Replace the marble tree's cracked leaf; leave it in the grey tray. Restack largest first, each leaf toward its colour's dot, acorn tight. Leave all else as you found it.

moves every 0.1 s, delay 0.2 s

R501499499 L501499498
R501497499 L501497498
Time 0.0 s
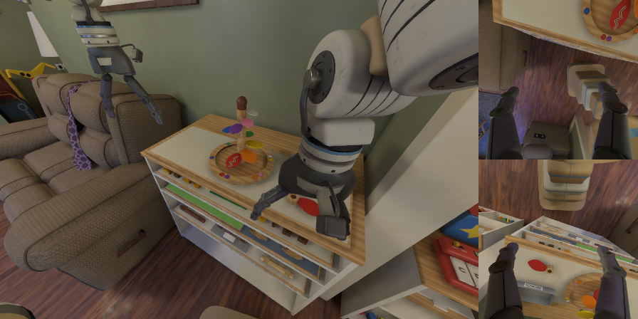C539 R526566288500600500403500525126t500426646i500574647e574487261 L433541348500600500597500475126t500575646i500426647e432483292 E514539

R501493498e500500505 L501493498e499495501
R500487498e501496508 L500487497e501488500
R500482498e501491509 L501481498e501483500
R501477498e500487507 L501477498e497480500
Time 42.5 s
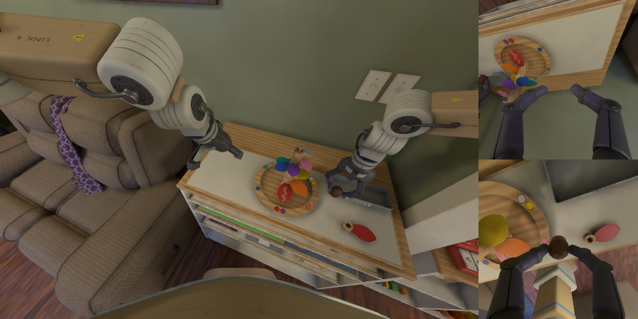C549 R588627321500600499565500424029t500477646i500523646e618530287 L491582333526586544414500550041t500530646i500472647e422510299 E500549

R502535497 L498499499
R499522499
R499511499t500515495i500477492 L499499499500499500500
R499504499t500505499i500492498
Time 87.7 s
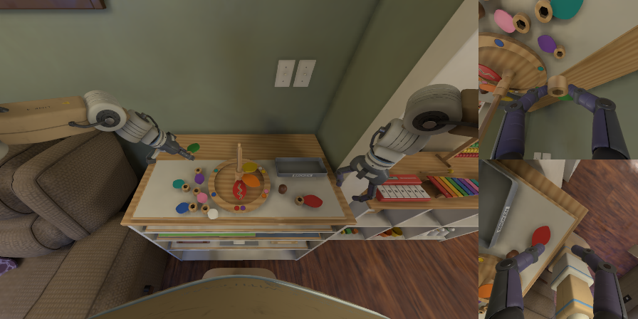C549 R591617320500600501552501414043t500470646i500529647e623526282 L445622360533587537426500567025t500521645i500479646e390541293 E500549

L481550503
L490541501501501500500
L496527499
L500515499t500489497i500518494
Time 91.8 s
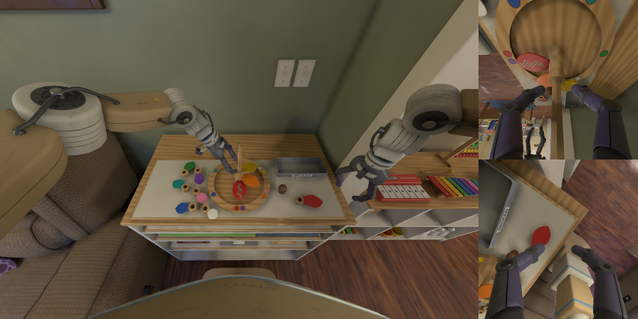C549 R591617320500600500552500414043t500470646i500529647e623526282 L496620350550587501498500600043t500530645i500471646e429538305 E500549

L497499497
hold
hold
hold
L503505498
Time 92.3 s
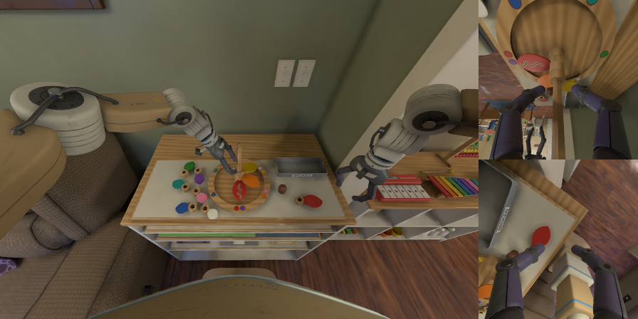C549 R591617319500600500552500414043t500470646i500529647e623526282 L495620350550587501498500600043t500530645i500471646e428538305 E500549

L508512498500499500500
L508516498
L505517498t500495500i500505500
L502513498t500489500i500512500
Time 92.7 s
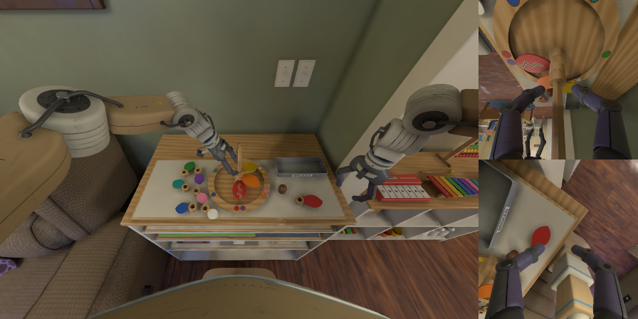C549 R591617320500600500552500414043t500470646i500529647e623526282 L498624350550587501497500600043t500530645i500471646e432541305 E500549

L499506498
L498501498t500499500i500502500
Lt500497499i500508497
Lt500490496i500517493
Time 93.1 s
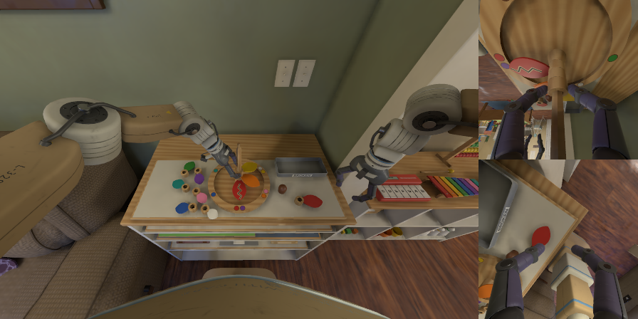C549 R591617319500600500552500414043t500470646i500529647e623526282 L499629350550587501497500600028t500522646i500478647e433544305 E500549

Lt500486495i500523491
L499497499
L499491498t500485495i500523491
L499481498
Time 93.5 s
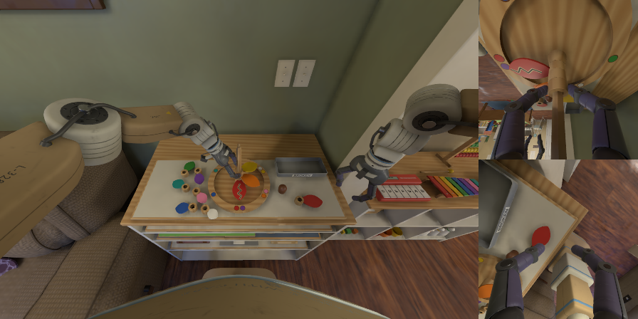C549 R591617320500600500552500414043t500470646i500529647e623526282 L499629350550587501497500600026t500521645i500479646e434544305 E500549

L499464499
L498448499
L498434498
L498429498
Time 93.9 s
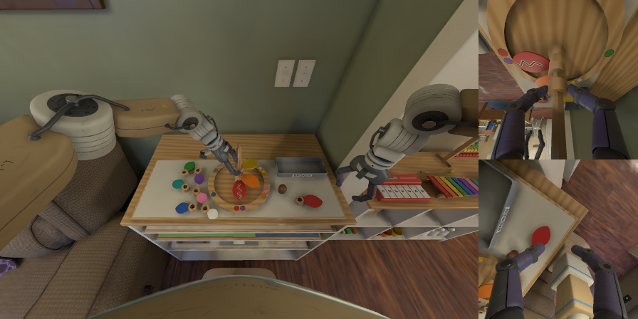C549 R591617319500600500552500414043t500470646i500529647e623526282 L499618350550587502497500600025t500520645i500479646e430535305 E500549

L497428498
L493434496499499500500
L479454490499497500500
L465475483500495499500
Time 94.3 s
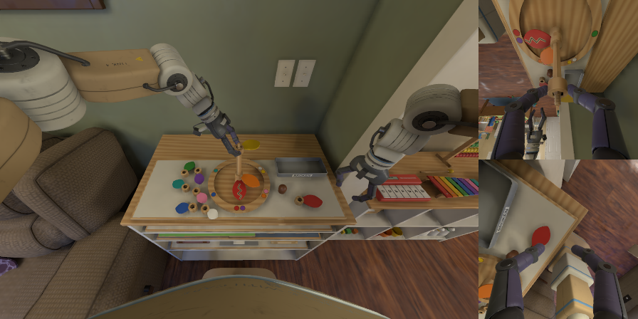C549 R591617320500600500552500414043t500470646i500529647e623526282 L498589350550587502497499600025t500521645i500479646e427518303 E500549

L450495478500494499500e443497488
L441508475499492500500e438504483
L439515473499492500500e439509478
L440517473499492500500e444512474
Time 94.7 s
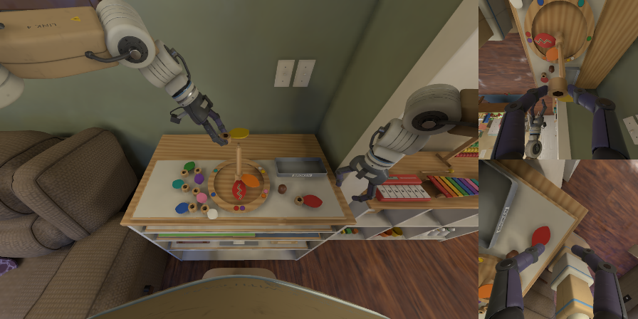C549 R591617320500600500552500414043t500470646i500529647e623526282 L479582342550587507487499599025t500521645i500479646e404515297 E500549

L444523474499492500500e449518472
L447530476499491500500e457522472
L454540479499491501500
L458548481500492501500
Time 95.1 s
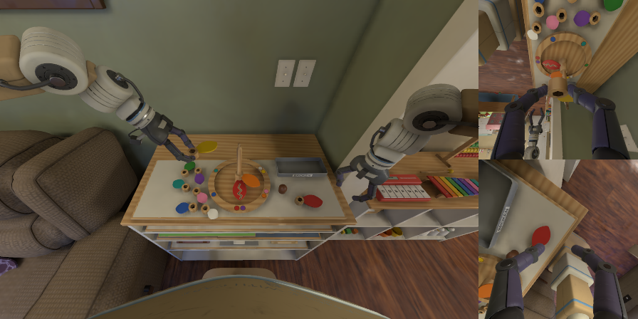C549 R591617320500600500552500414043t500470646i500529647e623526282 L458590333549586512476500597025t500521645i500479646e381522285 E500549

L461552482500492500500
L462553483500491500500
L462553483500491500500
L462553483500491500500
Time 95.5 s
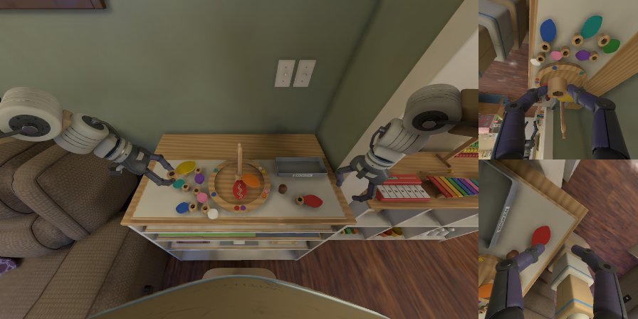C549 R591617320500600500552500414043t500470646i500529647e623526282 L441611325547586518464500593025t500521645i500479646e370535273 E500549

L466551484500492501500e491518483
L471549486500493501500
L481546490501495500500
L490538495501497500500
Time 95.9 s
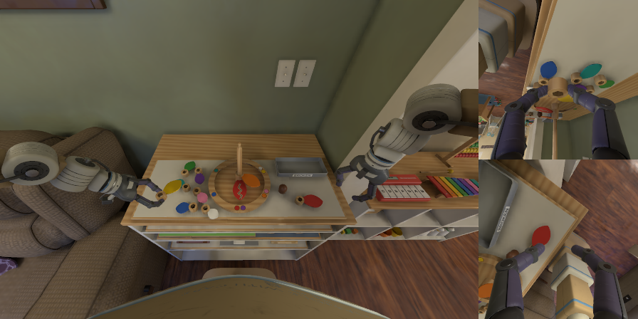C549 R591617320500600500552500414043t500470646i500529647e623526282 L426634319544587523453501588025t500521645i500479646e366544265 E500549

L496526497
L500513498t500489496i500518494
L501505499t500496499i500506499
L501501499t500501500i500499500
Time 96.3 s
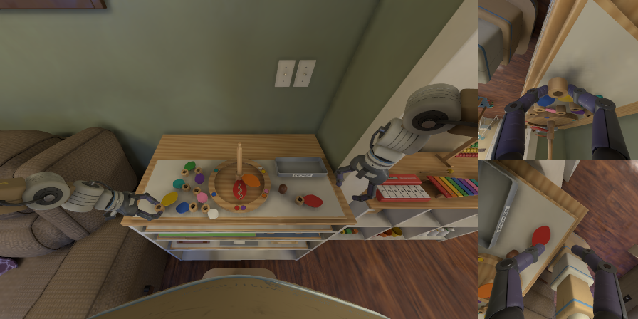C549 R591617320500600500552500414043t500470646i500529647e623526282 L421649317543587525450500586025t500521645i500479646e367549266 E500549

Lt500503500i500497500
Lt500505500i500495500
Lt500507500i500493500
Li500495500
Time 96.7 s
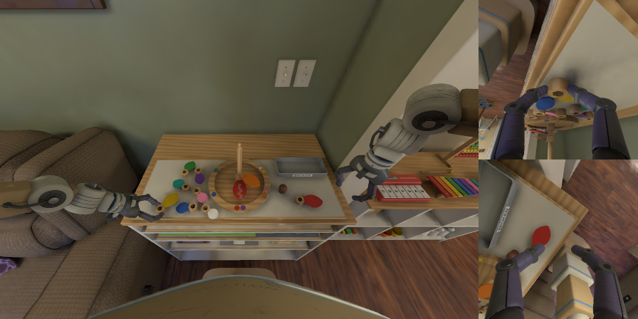C549 R591617320500600500552500414043t500470646i500529647e623526282 L421650317543587525450500586030t500523646i500476646e367550266 E500549

hold
hold
L501498500
L502498500
hold
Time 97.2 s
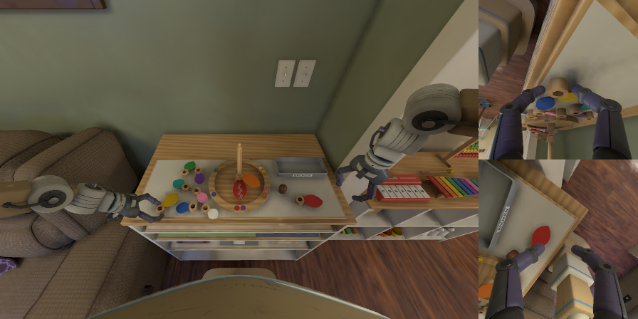C549 R591617320500600500552500414043t500470646i500529647e623526282 L421650317543587525450500586042t500530646i500471647e367550267 E500549

L501499499
hold
hold
L500492499
L501484499500501500500
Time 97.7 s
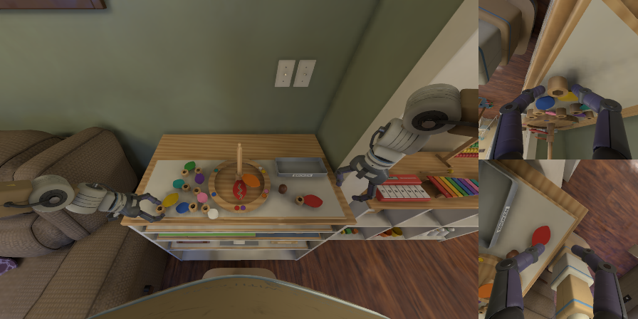C549 R591617320500600500552500414043t500470646i500529647e623526282 L422650318543587525450500586042t500530646i500471646e367550267 E500549

L511477504500503500500
L525474511500506500500
L542475519500510500500
L553479525500512500500e530493544
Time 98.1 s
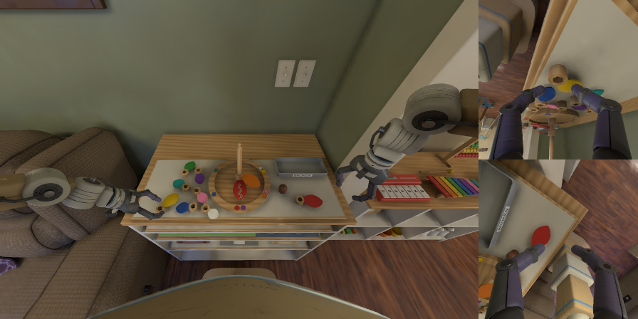C549 R591617320500600500552500414043t500470646i500529647e623526282 L427642320544586524453500589042t500530646i500471646e368547269 E500549

L559480529500512500500e539492549
L560481528500512500500e545492547
L560481527500513500500
L559480527500513500500
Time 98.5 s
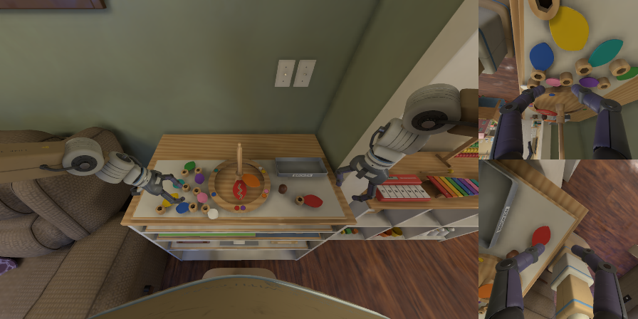C549 R591617320500600500552500414043t500470646i500529647e623526282 L450634331548587515470500595042t500530646i500471646e382544287 E500549

L559480528500512500500
L558481527501512500500
L557484524501511500500
L553489520501509500500
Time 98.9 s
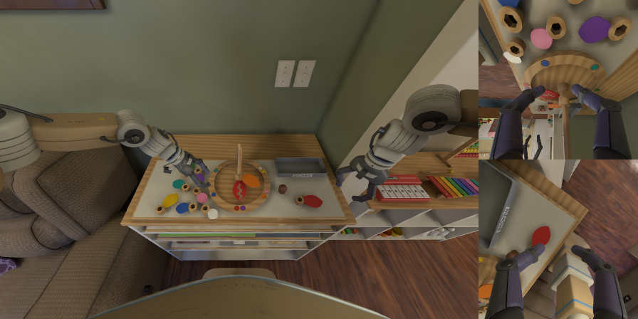C549 R591617320500600500552500414043t500470646i500529647e623526282 L475626343550587506488501599042t500530646i500471646e406541301 E500549

L542496513501506500500
L530502506501503500500
L515504501
L506502499
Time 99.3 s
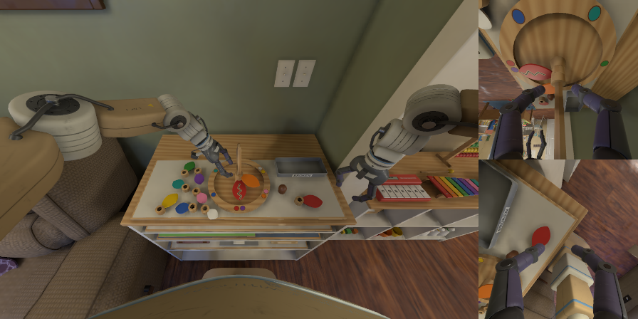C549 R591617319500600500552500414043t500470646i500529647e622526281 L493625349550587501498500600042t500530646i500471646e427542305 E500549

hold
hold
hold
hold
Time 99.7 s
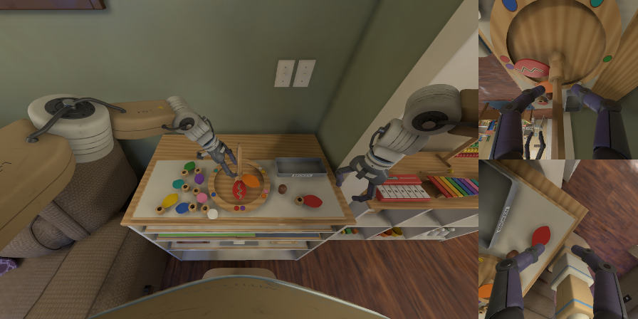C549 R591617320500600500552500414043t500470646i500529647e623526282 L496625350550587501498500600042t500530646i500471646e430542305 E500549

hold
L497499498
hold
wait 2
L504505497500501500500
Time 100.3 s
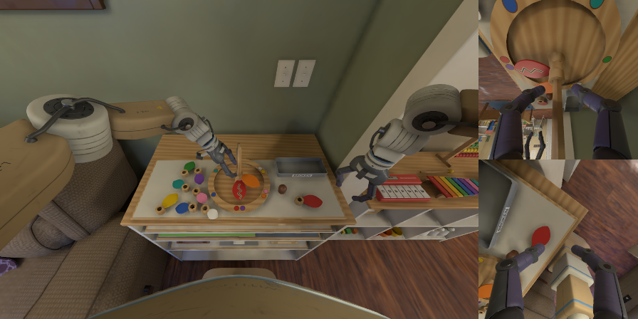C549 R591617319500600500552500414043t500470646i500529647e623526282 L495626350550587501498500600042t500530646i500471646e429543305 E500549

L508512497
L508517498500501500500
L506517498t500495500i500506500
L502512498t500489500i500512500
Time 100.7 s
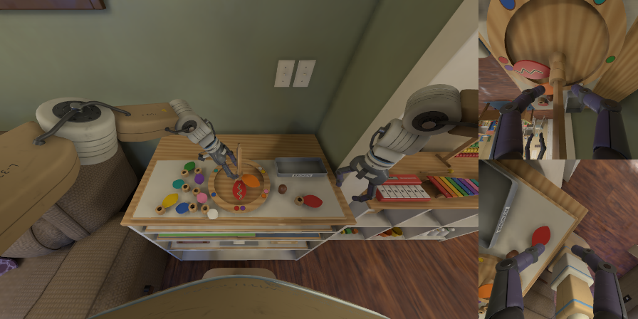C549 R591617320500600500552500414043t500470646i500529647e623526282 L498630349550587500499500600042t500530646i500471646e434546305 E500549

L499506498t500489500i500512500
Lt500499500i500503499
Lt500495498i500510496
Lt500489495i500519492
